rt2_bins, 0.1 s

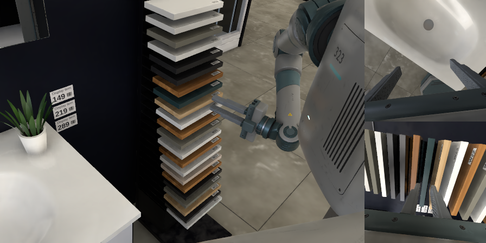R 222 -467 769, 81 -58 1, 1 0 -100, 28. L 713 118 960, 0 0 -100, 0 -100 0, 128. Camera 413 390 1343, -8 -79 -61, -99 2 10

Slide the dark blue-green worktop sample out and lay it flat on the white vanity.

0 129 126 127 127 127 121 200 128 128 128 128 128 128 0
